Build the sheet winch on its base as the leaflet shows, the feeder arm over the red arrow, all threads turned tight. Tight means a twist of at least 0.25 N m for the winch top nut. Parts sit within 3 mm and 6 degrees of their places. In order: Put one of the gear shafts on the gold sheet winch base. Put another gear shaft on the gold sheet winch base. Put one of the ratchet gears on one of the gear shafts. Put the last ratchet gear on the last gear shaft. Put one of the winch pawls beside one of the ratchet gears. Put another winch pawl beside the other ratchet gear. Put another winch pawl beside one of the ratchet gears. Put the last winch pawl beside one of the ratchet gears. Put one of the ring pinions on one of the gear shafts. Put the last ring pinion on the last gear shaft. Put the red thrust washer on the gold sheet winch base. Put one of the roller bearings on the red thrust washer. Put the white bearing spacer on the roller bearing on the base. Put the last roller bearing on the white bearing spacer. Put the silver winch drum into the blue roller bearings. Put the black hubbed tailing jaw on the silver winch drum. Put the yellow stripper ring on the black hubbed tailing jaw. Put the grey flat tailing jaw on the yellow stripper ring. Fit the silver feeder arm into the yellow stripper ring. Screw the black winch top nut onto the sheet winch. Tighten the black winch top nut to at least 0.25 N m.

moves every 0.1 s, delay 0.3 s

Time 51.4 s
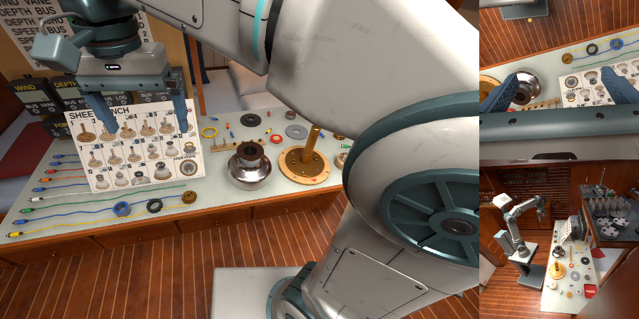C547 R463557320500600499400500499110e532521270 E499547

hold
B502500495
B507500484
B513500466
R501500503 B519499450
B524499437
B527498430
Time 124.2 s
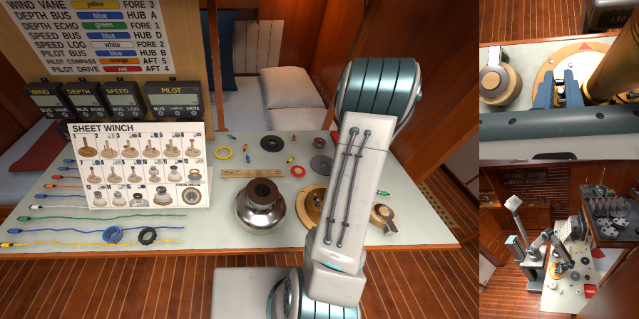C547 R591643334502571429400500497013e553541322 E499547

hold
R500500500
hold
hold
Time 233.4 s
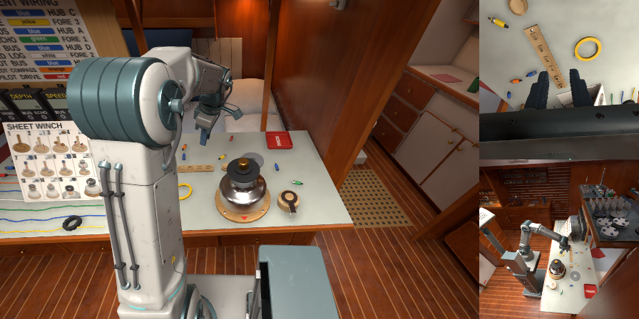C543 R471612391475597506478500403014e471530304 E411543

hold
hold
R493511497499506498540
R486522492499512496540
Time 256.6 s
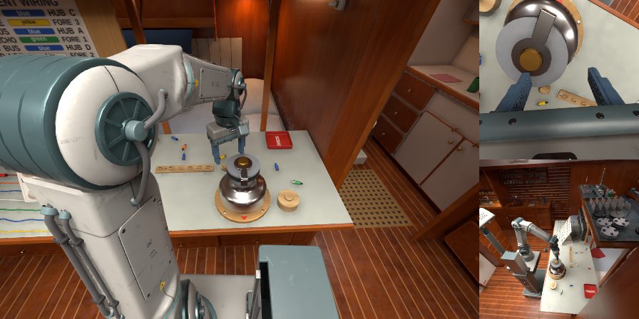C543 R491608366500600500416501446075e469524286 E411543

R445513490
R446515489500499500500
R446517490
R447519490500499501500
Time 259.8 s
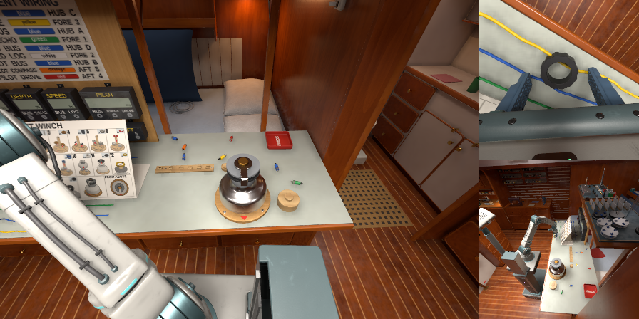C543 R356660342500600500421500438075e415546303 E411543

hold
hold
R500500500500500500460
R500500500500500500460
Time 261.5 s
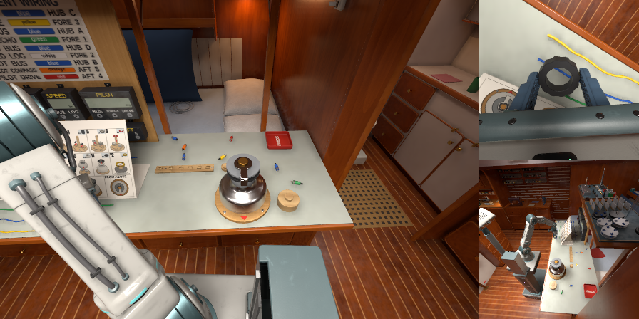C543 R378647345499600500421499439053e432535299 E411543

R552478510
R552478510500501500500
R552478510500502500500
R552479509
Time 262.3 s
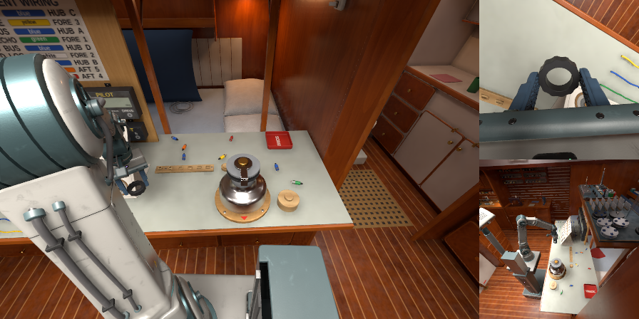C543 R422629354499600500419499442053e457524286 E411543

R552478509
R552478509500501499500
R552478510500501500500
R552480510500502500500
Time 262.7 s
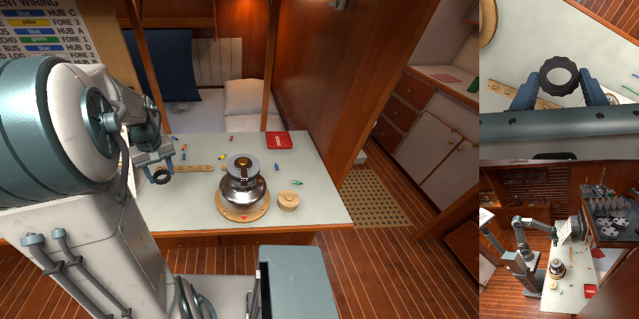C543 R444619358500600500418500443053e464523280 E411543

R553483510
R554486510500501499500
R555491511500501499500
R555495511
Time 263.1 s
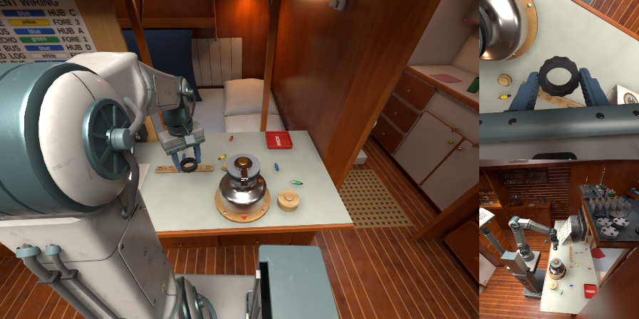C543 R466610361499600500417499444053e468523278 E411543

R554498510500501499500
R550501509
R536508506500501500500e506504518
R522513504
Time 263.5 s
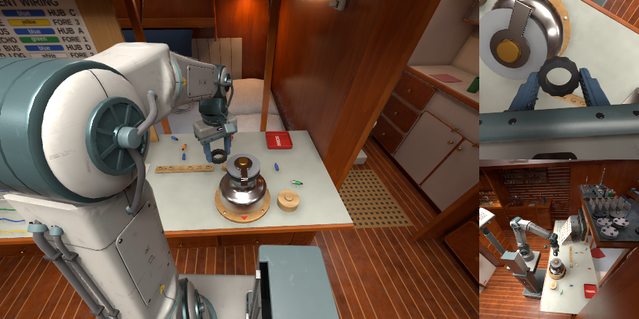C543 R489606366500600500416500445053e469523283 E411543

R510510501
R502504501
hold
hold
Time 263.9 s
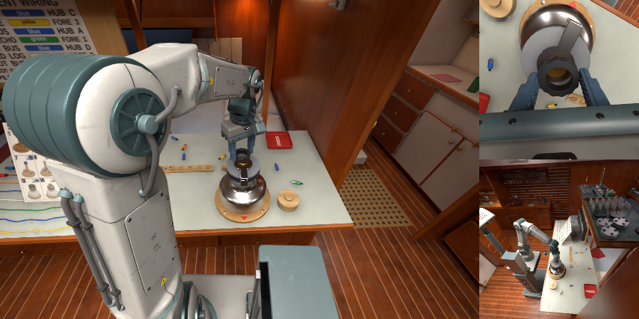C543 R504609368499600500416499446053e470525291 E411543

R499503500
R498506500
R499507500
R500506500
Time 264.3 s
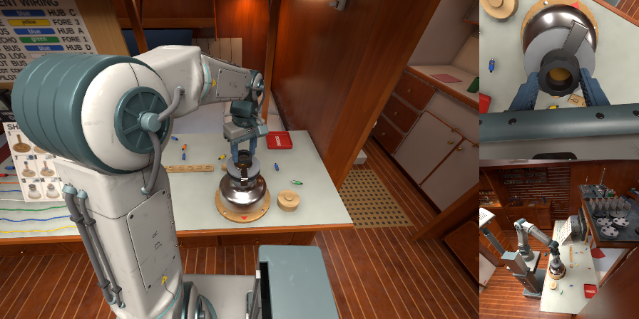C543 R505610369500600500416500446053e471525292 E411543

hold
hold
R500501500500523500500
R500501500500545500500
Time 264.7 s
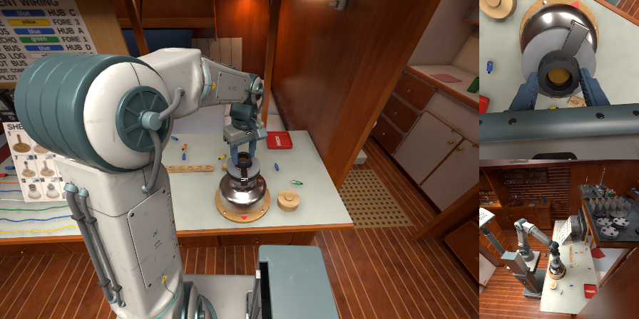C543 R505612369500600500416500446053e470525292 E411543

R500501500500555500500
R500501500500556500500
R500501500500556500500
R500501500500556500500
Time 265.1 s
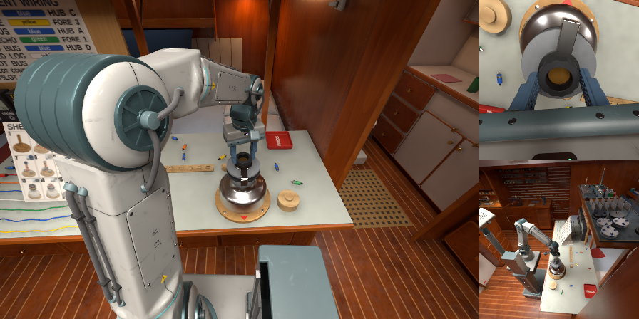C543 R505613369500600500403500475053e470525293 E411543

R500501500500556501500
R500501500500556501500
R500502500500556501500
R500502500500556500500
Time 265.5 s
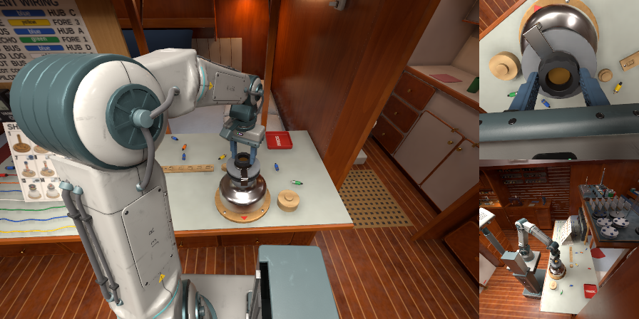C543 R505613369500600500415500552053e468526293 E411543

R500502500500556500500
R500502500501556500500
R500502500500556500500
R500502500500556501500
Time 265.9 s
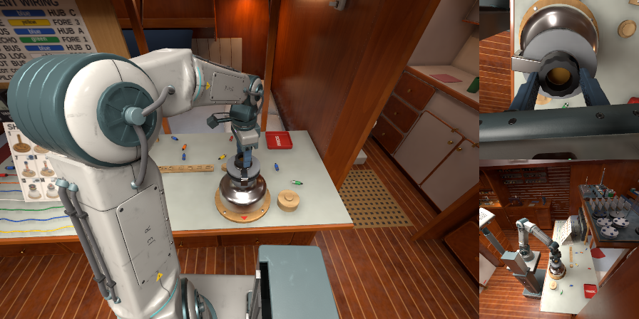C543 R505613369500600500479500598053e466526294 E411543

R500502500501556501500e496501502
R500502500500556500500
R500502500500557500500
R500502500500557500500
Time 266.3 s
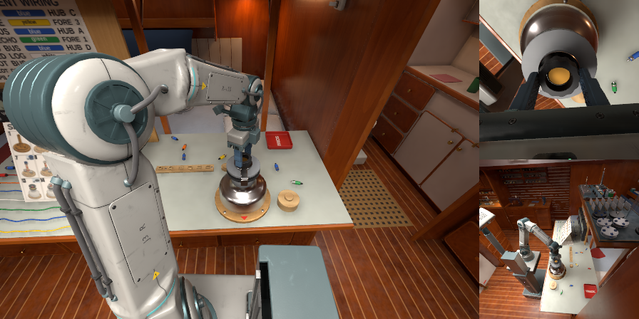C543 R505613369500600500556500583053e464526296 E411543

R500502500500556501500
R500502500500554501500
R500503500499548501500
R500504500499540501500e474511519
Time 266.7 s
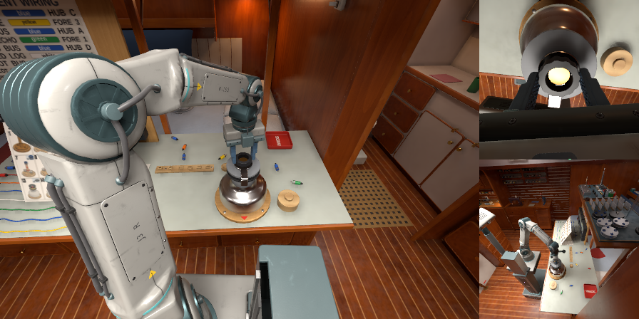C543 R505613369501600500599499516053e461527297 E411543

R501504499499536501500e452524535
R501504499499531500500e442536545
R501504499499527499500e446545548
R501504499499523500500e454553550
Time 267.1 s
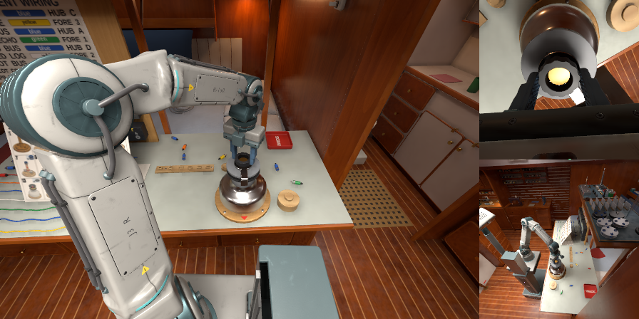C543 R505613369500600500586500450053e454529301 E411543

R501504499499523500500e461563554
R502503499499522499500e470573557
R501503499499515499500e483557542
hold
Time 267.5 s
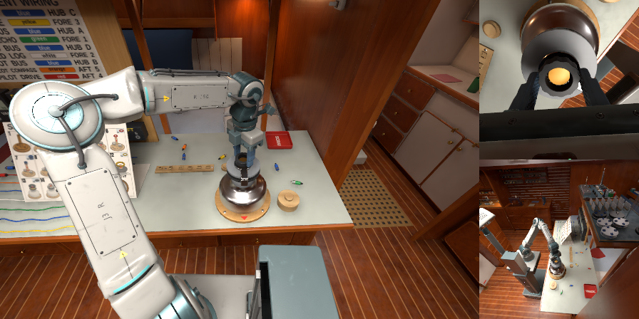C543 R505612369499600500560501420053e432546319 E411543

hold
hold
R501503499500500500512
hold
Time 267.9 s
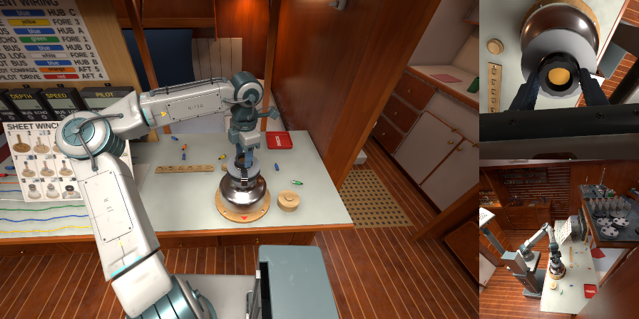C543 R505612369500600500541501409053e425566335 E411543

hold
hold
R500500500499491499500
R500500500500471499500e501489492
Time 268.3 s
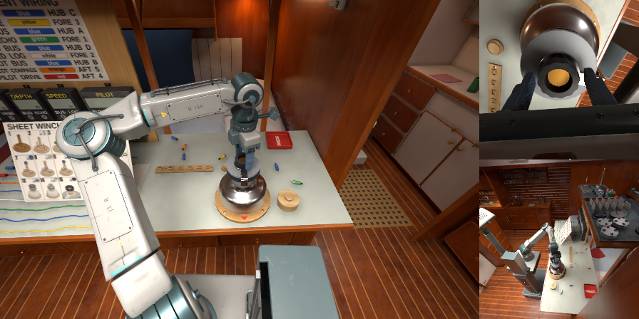C543 R505613369499600501541501409065e424566335 E411543

R500500500500454500500
R500500499500447500500
R500500500501446500500e508474481
R500500500501446500500
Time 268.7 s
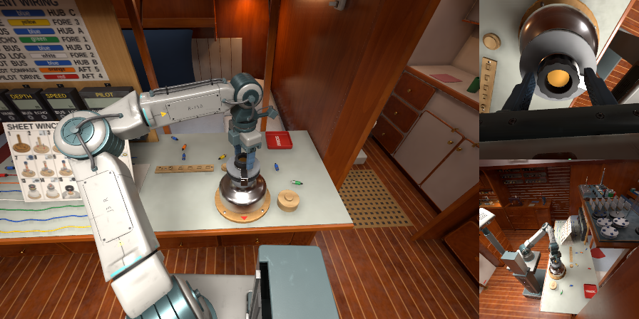C543 R505613369500600500557500418065e425565334 E411543

R499500500500446500500
R499499500500446500500
R500499500501446500500e515476479
R500499500501446500500
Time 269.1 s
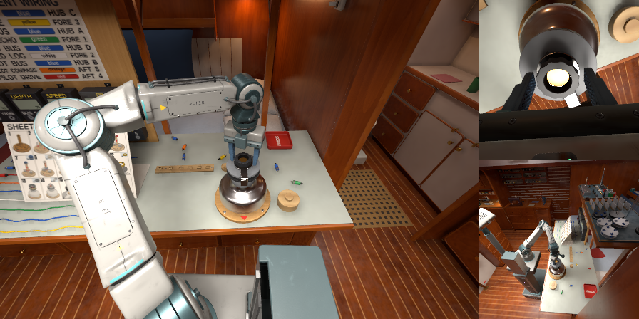C543 R505613369500600500598500481065e428554326 E411543

R500500500500446500500
R500500500500446500500
R500500500501446500500
R500499500501446500500
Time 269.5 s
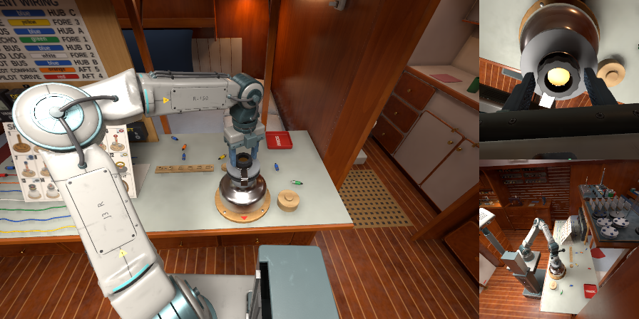C543 R505613369500600500583500556065e434543317 E411543

R500499500501446500500e522485482
R500499500500446500500
R499500500500446499500
R500499500501446499500
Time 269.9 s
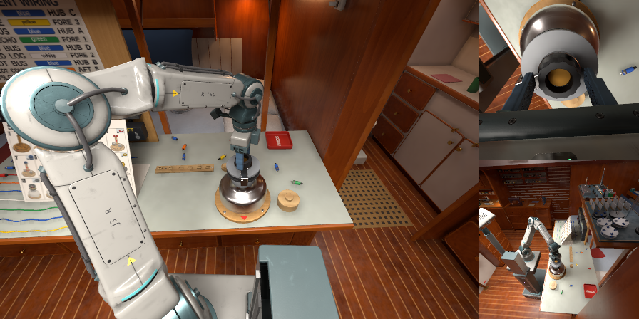C543 R505613369500600500519500598065e444534308 E411543

R500499500501446500500
R500500500500446500500
R500500501500446500500
R499500500500446500500
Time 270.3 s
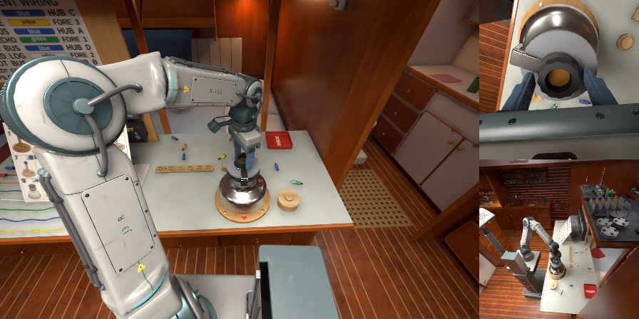C543 R505613369500600500444500583065e453529301 E411543

R500499500500446500500
R500499499500446499500
R500500500501446499500
R500500500501446500500
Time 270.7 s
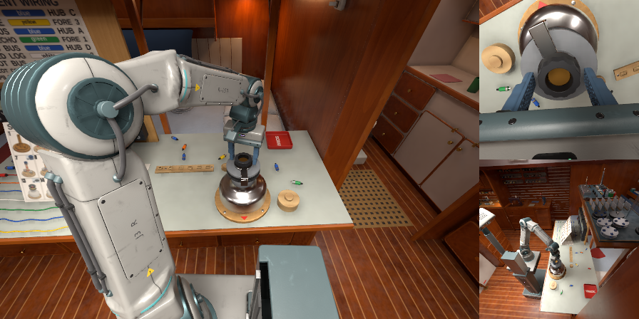C543 R505613369500600500402500519065e460527298 E411543

R500500500500446500500
R500500500500446499500
R499500500500446499500
R500499500500446500500
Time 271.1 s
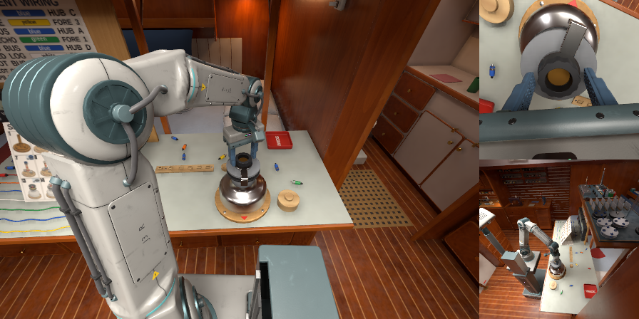C543 R505613369500600500417500444065e464526295 E411543

R500500500500454500500
R500500500500474500500
R499500500500491500500
R500500500
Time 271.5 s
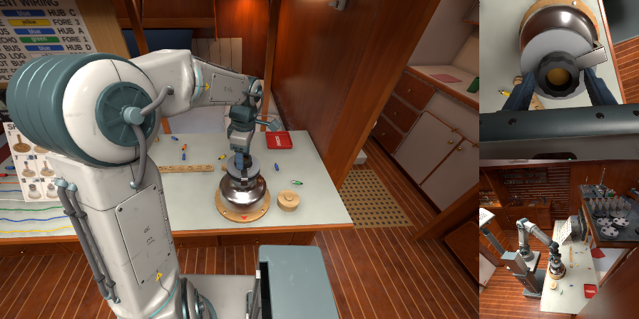C543 R505613369500600500481500402065e467526294 E411543

hold
R501500500500501500460
R500500500500501500460
R500500500500500500460
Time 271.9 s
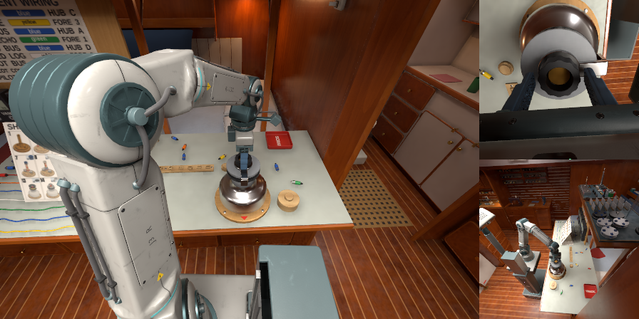C543 R505613369500600500505500400065e467526294 E411543

R500500500500500500490
R500500500500508500490
R500500500500528500490
R500500500500546500500
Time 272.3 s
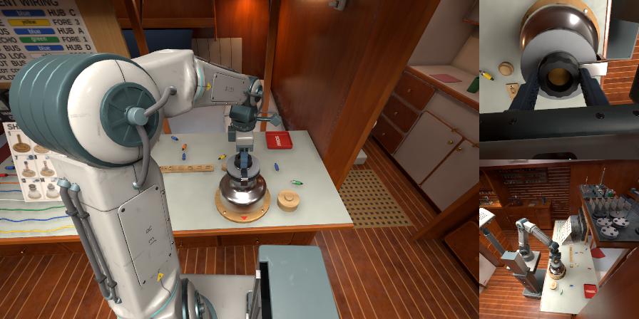C543 R505613369500600500504500400053e467526294 E411543

R500500500500553500500
R500500500500554500500
R500500500500554501500
R500500500500555501500e491502505
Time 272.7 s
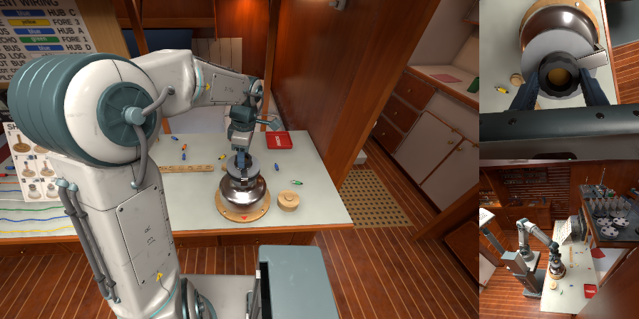C543 R505613369500600500469500405053e466526294 E411543

R500500500500555501500
R500501500500554501500
R500501500500554501500
R500501500500554501500
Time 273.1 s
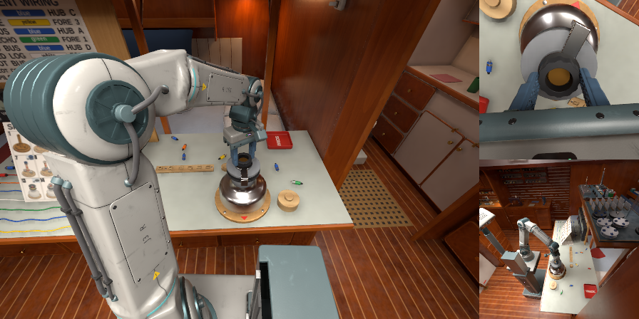C543 R505613369500600500411500455053e464526296 E411543

R500501500500554501500
R500501500500554501500e484505510
R500501500500555501500
R500501500500555501500
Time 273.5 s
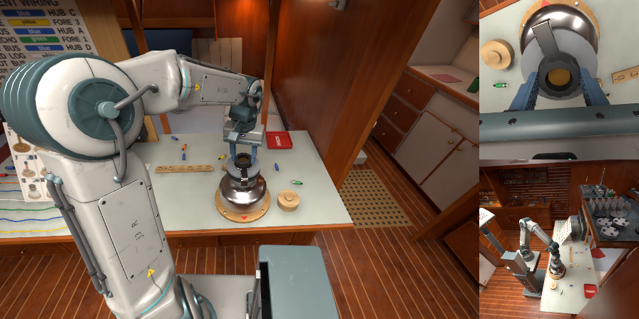C543 R505613369501600500405501531053e459527298 E411543

R500502500501554501500
R500502500501554501500e478512515
R500502500500554501500
R500502500500554500500
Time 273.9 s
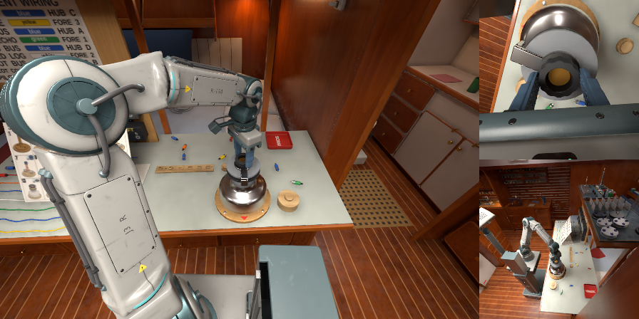C543 R505613369501600499455501590053e452530302 E411543

R500502500500554500500
R500502500500555500500
R500502500500555500500
R501502500500554500500e478525524
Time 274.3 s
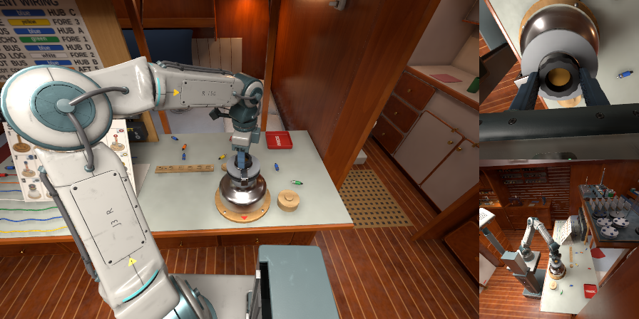C543 R505613369500600500531500595053e443535309 E411543

R501502500500554500500
R501502500499555500500
R501502499499555501500
R501502499499554501500
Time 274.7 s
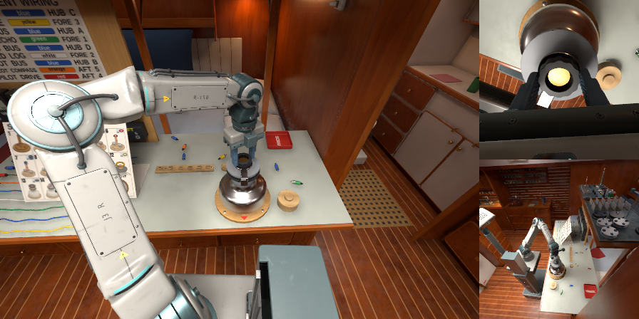C543 R505613369500600500589500545053e433544318 E411543

R501502499499554501500e490529523
R501502499500555501500
R501502499500555501500
R501502499500546501500e497524518
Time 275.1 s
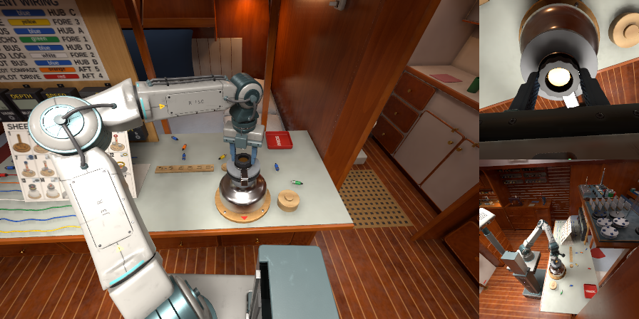C543 R505613369501600500595500468053e427555326 E411543

R501502499500526501500
hold
hold
R502502499500500501512
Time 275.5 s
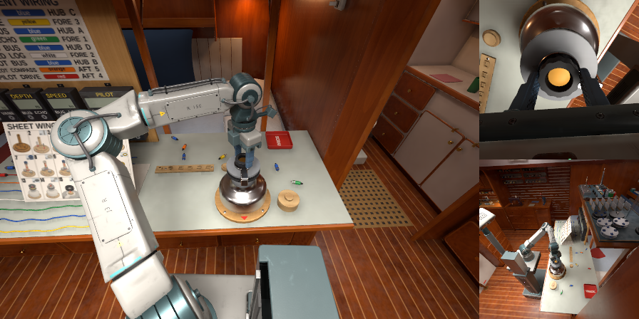C543 R505613369501600500548500412053e424566334 E411543

hold
hold
hold
R499500500500498500500
